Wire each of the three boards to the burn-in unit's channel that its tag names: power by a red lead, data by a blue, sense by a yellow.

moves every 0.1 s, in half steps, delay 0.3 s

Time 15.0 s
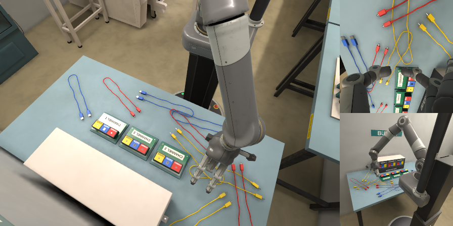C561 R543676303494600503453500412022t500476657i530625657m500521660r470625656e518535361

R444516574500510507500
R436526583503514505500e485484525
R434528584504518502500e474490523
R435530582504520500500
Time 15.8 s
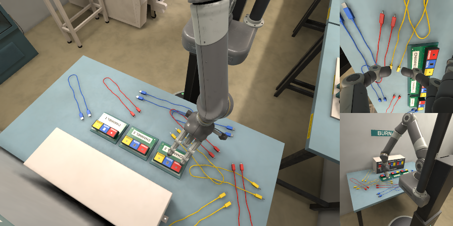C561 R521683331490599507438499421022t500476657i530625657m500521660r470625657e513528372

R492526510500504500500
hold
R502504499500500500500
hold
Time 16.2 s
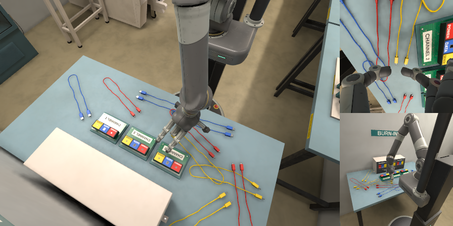C561 R514690340493599507430500429022t500476657i530625657m500521660r470625657e510530371

hold
hold
hold
hold
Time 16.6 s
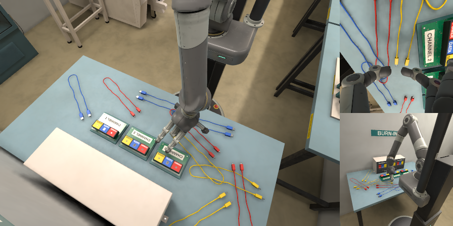C561 R515691340493599507430500429022t500476657i530625657m500521660r470625657e510530370

R497514502501514502500t500499500m500502500
R494528506500528504500
R493538507501542506500
R493544504501552506500
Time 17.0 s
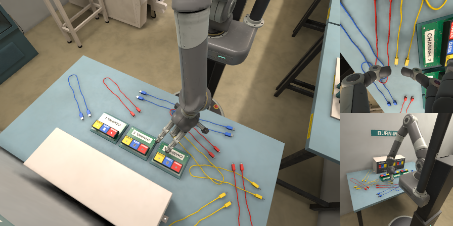C561 R514691340493599507429500430022t500476657i530625657m500521660r470625657e510531369

R493546504500544507500
R495546503500528504500e514536461
R498538501499514503500e506532471
R499528503
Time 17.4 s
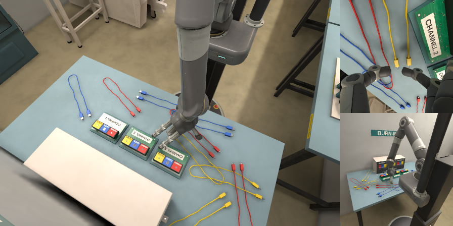C561 R513700341492599511409497458025t500475657i530625657m500523660r470625657e514538360

R501516502
Rm500503503
Rm500504504
Rm500505505
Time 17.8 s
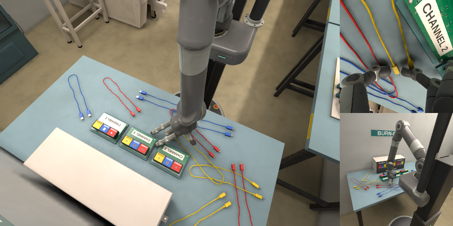C561 R512707342490599512406495467022t500475657i530625657m500520657r470625657e516542356

Rm500506506
hold
Rm500507507
hold
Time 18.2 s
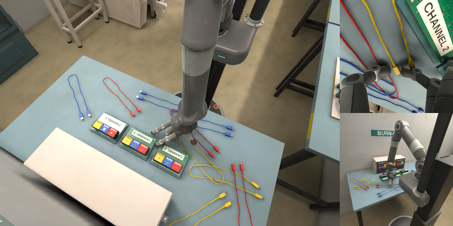C561 R513707342490599511406494467022t500475657i530625657m500520657r470625657e517542355

Rt500505500m500501504
Rm500498502
Rt500505500m500497501
Rt500504500m500497501
R500510500t500503500m500498502
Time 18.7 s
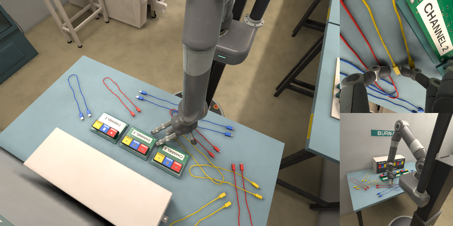C561 R513707341489599511406493467019t500477658i530625657m500519659r470625657e518542355

Rt500499500m500502502
Rt500501499i500497503m500499501r500496503
Rt500503498i500493506m500496499r500493506
Rt500504497i500493506m500495498r500493506
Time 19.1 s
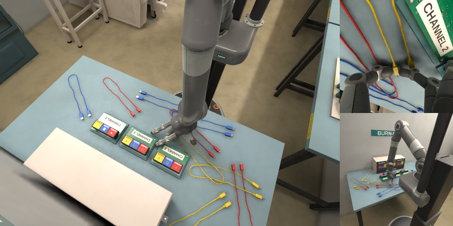C561 R512707341490599511406494467011t500481658i530625657m500515658r470625657e517542355

Rt500505498i500492506m500494498r500492506
R501506502t500505498i500492506r500492506
R501500502m500495499r500492506
R503494501i500492506m500494499r500492505
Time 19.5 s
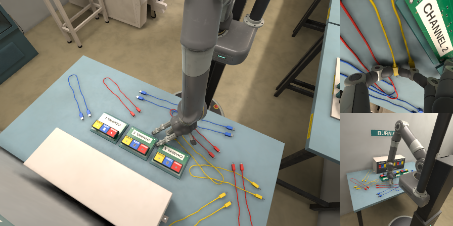C561 R512707341490599511406494467009t500481656i530620661m500514657r470619662e517542355

R503488501t500505498r500492505
R504484502i500492506m500493498r500492505
R501484502t500505498i500492505m500493497r500492505
R500488500i500492505m500492496r500492504
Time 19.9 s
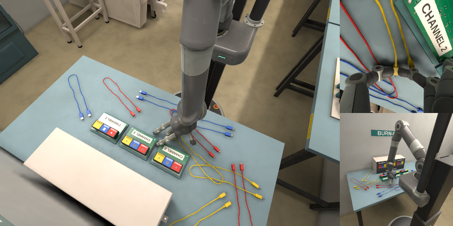C561 R512706341490599512406494467007t500483656i530617663m500513658r470609669e516541357

Rt500506498i500492505
R503498501i500492505
Ri500492505m500492496r500496502
hold
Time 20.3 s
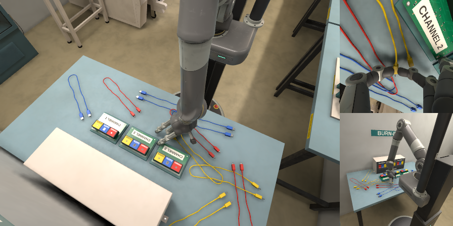C561 R512703341491599512406495467006t500483657i530610668m500512659r470599674e515539359

R500500500i500492505r500497501
R494492506
R486484516499500503500i500492505m500491496
R470484528499502505500
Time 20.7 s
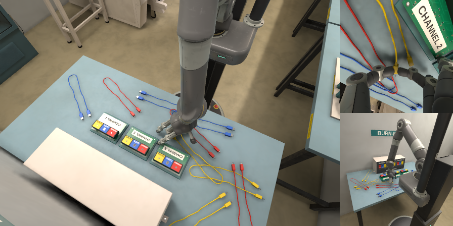C561 R512703341491599512406495467006t500483658i530609669m500513659r470595676e515539359

R455490537497504507500t500504498i500496502m500494497
R445496545495504508500t500502499i500499500m500496498r500502499
R442498547497504507500i500501499r500504498
R445500548497504507500i500501499r500506498
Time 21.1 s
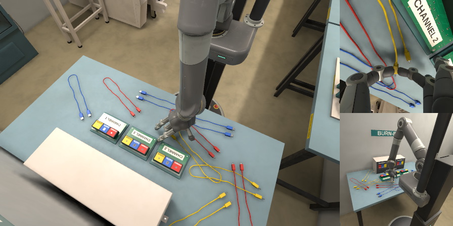C561 R506700347488599511405491469006t500483658i530600674m500512659r470594676e516535362

R442502547497504507500i500501499r500506498
R443506549497504507500t500503499
R446508547497504507500i500501499r500502499
R453514538r500500499
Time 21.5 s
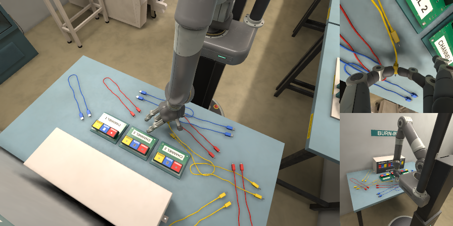C561 R493700357484598508405486472006t500483658i530600674m500512659r470600674e520535361

R464520529499502503500e532544457
R477524516499502503500i500501500e535546458
R493522504t500502499m500497498e523536469
R500514500t500501500m500499500e513520483
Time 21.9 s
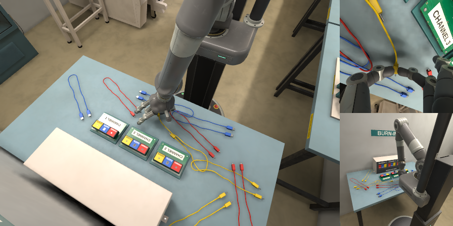C561 R483702365481598507405484474006t500483658i530601673m500512659r470601673e526542353

Rt500499501i500499500m500499500e509510492
Rt500497501m500501500r500500501
Rt500496500m500503500
Rt500494500m500505500
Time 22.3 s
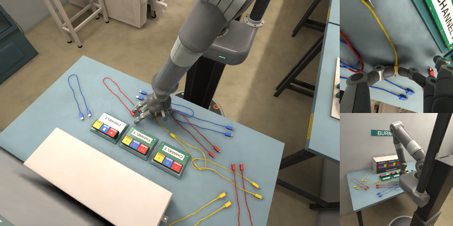C561 R482706367480598507405483475007t500484658i530602673m500513659r470601673e528546349

Rt500493500i500512493m500508501r500511493
Rt500495500i500514491r500515490
Ri500515490r500518487
Ri500512492r500514490
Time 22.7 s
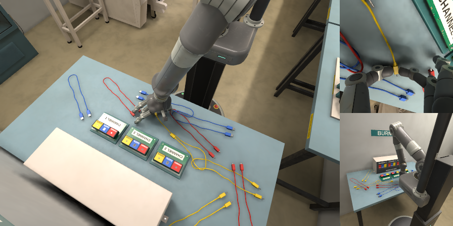C561 R482706367480598507405483474016t500478658i530603672m500518659r470603673e529547349

Ri500508494r500509493
Ri500507495r500505496
Rr500502498
Rt500501500i500503497
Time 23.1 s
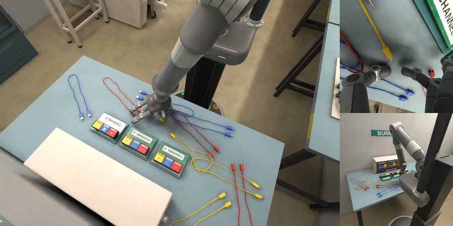C561 R482706367480598507405483474023t500475658i530620661m500522660r470622659e529547349

hold
Ri500502498
Ri500503497
Ri500503497
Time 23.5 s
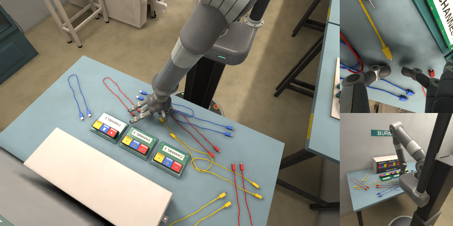C561 R482706367480598507405483474023t500475658i530623659m500522660r470624657e529547349

Ri500505496
Rt500496500m500504500
R507496496503502498500t500495500i500505496
R511492491506506499500m500504500
R506496491511508498500
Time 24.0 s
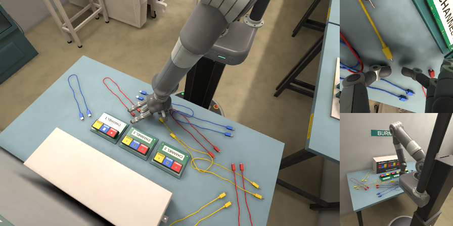C561 R482706367480598507405483474024t500476658i530622659m500523660r470624657e529547349

R505498490513508499500
R501496486512508500500
R504496491511508498500
R507498493512510497500
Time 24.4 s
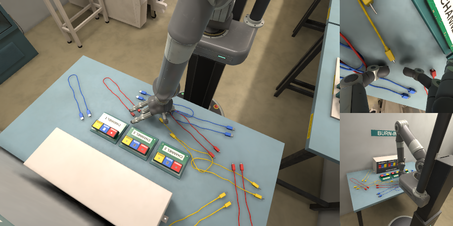C561 R483705364482597516403485479032t500471658i530625657m500526660r470624657e513541359

R506500491512510497500e471512506
R510504485520514497500e482524490
R517506478531522497500e481544476
R519508474537526499500
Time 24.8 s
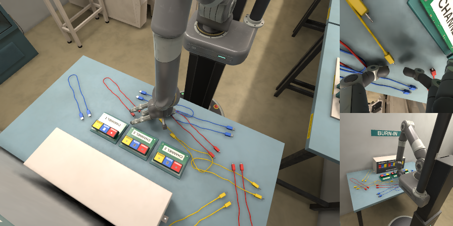C561 R485705363484596525402488484032t500471658i530625657m500526660r470624657e503541363

R517510478537524499500
R514510484525516499500
R508510490512506500500
R505508497
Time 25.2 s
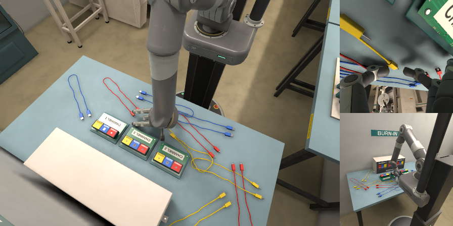C561 R488706359492586550400491499032t500471658i530625657m500526660r470624657e500553356

R502506499500500500500
hold
hold
Rt500497502
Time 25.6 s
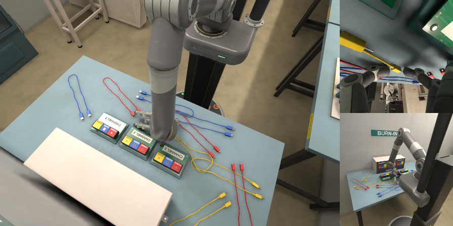C561 R490707358494583555400492501030t500473657i530625657m500526660r470624657e500557354

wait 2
Rt500497503
Rt500499503m500498500
Rt500504502m500495500
Rt500504501
Rm500495500
R497506499t500503500m500495500
Rm500495500
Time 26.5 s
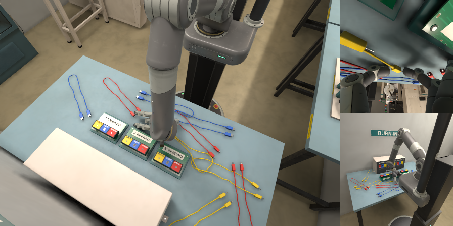C561 R490707357494583555400492502027t500474657i530625656m500524660r470624657e500557354

Rt500498500m500499499
Rt500499500i500497502m500497498r500498502
Rt500501500i500493506m500495497r500493506
Rt500504499i500493506m500493497
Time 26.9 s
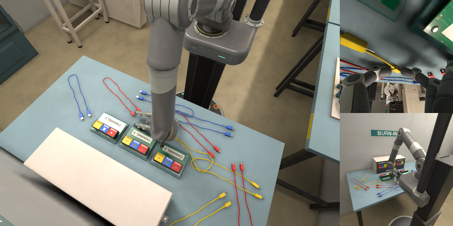C561 R490707357494583555400492502019t500477657i530625656m500519660r470624657e500557354

Ri500493506r500492506
Ri500493506m500496499r500492506
Rt500503500i500492506m500497499r500492506
R499498503r500492505
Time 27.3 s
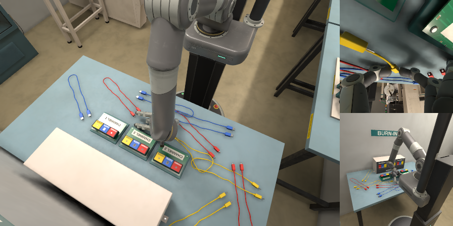C561 R490707357493583555400491502013t500478656i530623658m500514658r470618663e500557354

R499492503t500503500m500496499r500492505
R499486503i500492506r500492505
R501484502t500503499i500492506m500495499r500492505
R500484500t500503500i500492505m500497500r500492505
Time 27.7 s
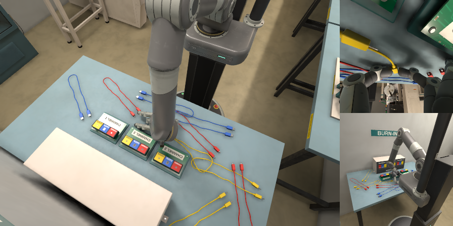C561 R490707357493583555400491502011t500480656i530620661m500514658r470609669e501556354

R500486500t500502500i500492505m500499500r500496502
R500492500i500493505r500502498
Rt500501500i500496503m500498499r500506496
Rt500502500i500500501m500497499r500508495
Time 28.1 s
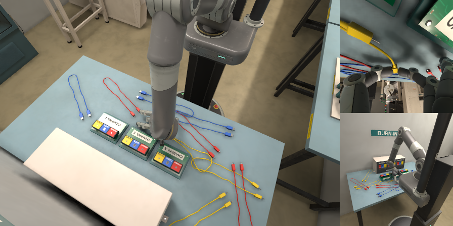C561 R490703357493584555400491501010t500480657i530611667m500513659r470600674e501553355

Ri500502499r500506496
R498498501i500503498r500505497
R498488501t500504498i500500499m500494497r500501499
R500472500t500505498i500497502m500491496r500496503
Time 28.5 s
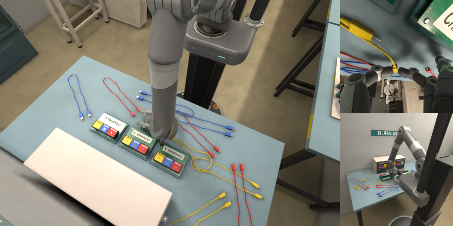C561 R490703357493583555400491501010t500480658i530607670m500514659r470605671e501553355

R500450500i500493504r500493504
R497430502t500506497i500492505r500493504
R486424508502490496500m500491496r500492504e504444542
R473428517504476491500t500508496i500495503m500489494r500493503
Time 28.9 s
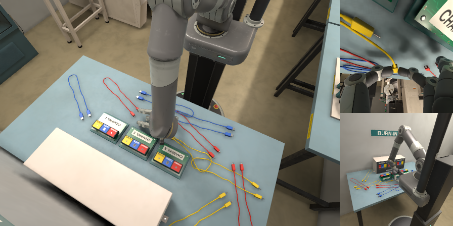C561 R490698357493584555400491501009t500481658i530607670m500513659r470606670e503548358

R461444521506462482500t500509496m500487493
R460464522508452479500t500510495m500486492r500497502
R457478522510448478500t500510495i500499500m500485491
R455484523512446477500t500511494m500483490
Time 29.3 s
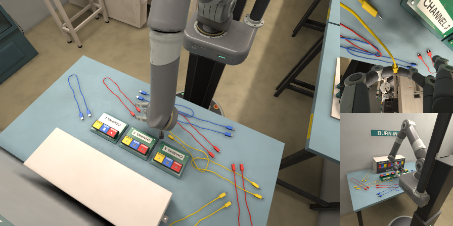C561 R484681360490583554401499484006t500482657i530599675m500511659r470596675e503536368

R453488526513446478500i500499500
R449492528514450480500t500512493i500498501m500482489r500499500
R442494531512454481500i500497501
R434494533510458482500
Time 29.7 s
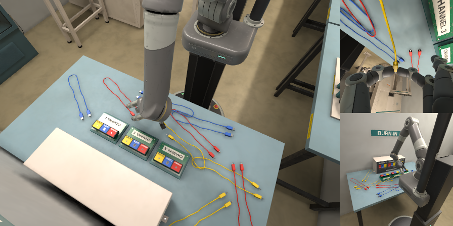C561 R476677365483582555415516450006t500482658i530597675m500511659r470595676e501533372

R430494538511462484500e474500523
R428496539512464486500
R427496538512464486500
R429496536512464486500
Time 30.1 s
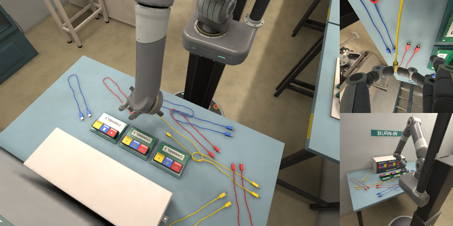C561 R462676372476580555440532427006t500482658i530594676m500511660r470594676e497533376

R431496537514462484500
R430494538514462484500
R430494535514462484500
R434494533516460483500
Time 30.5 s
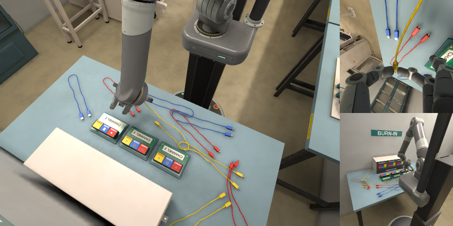C561 R446675381470578555467546418006t500482658i530594676m500511660r470594676e492534380

R441496522519456481500
R447496513522452479500e484510508
R456494501526450477500
R465494489527450479500
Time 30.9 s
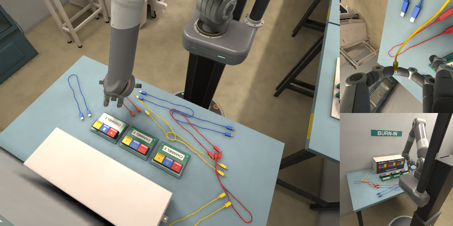C561 R430674388464576554499558418006t500482658i530594676m500511660r470594676e488534383

R481496484519464486500
hold
Rm500482490
R499500503t500509495i500499500m500487493r500499501
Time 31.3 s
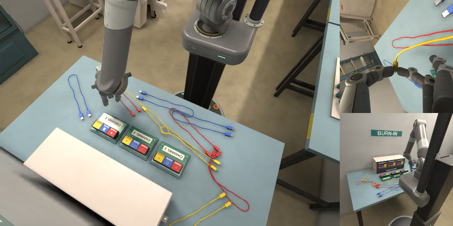C561 R421673387457572554537569438006t500483658i530594676m500511660r470594676e487536383

Rt500506497m500491496
R500498500500498500500r500499500
Ri500501500
R500500500m500491495r500501499
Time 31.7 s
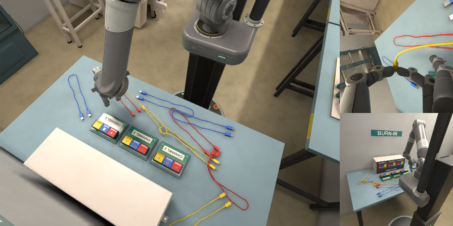C561 R421672387456572554539569440005t500483658i530593677m500511660r470594676e487537382

R500500496502498499500
R498498478513480490500
R500494458524460481500
R508494444527456479500m500490494
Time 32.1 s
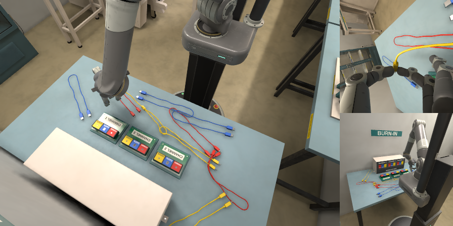C561 R421672387456572554540569440005t500483658i530594676m500511660r470594676e487536382

R514494438526458482500t500508495m500488493
R517494436529460482500t500509495m500486492
R520494436529460482500t500510494m500485491
R520498441531458481500t500511493m500483489
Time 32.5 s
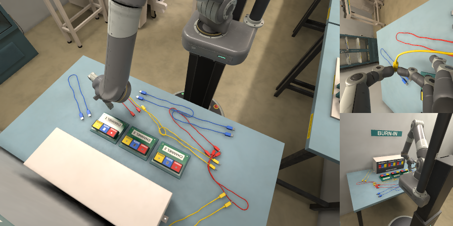C561 R422671375449569552565570471005t500483658i530594677m500511660r470594676e490538377

R517498447532456480500t500513493m500481488e513512476
R516500453534456479500
R513502457537456480500
R512508458540456481500m500480488
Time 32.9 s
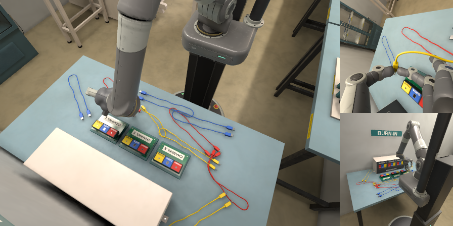C561 R426670363443565551577563506005t500483658i530594677m500511660r470594676e494541370

R509510462541456479500
R508512467541458479500
R507516473541458479500
R504526472541460482500
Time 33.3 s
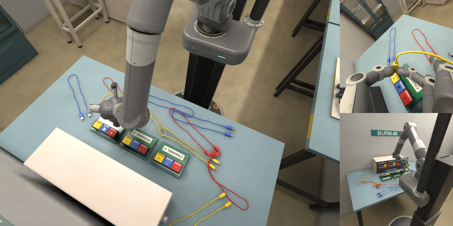C561 R428671353436560549577542548005t500483659i530594677m500512661r470594676e498545363

R498536473537464484500
R492550484524476490500
R489556493510490497500e483550480
R489548497
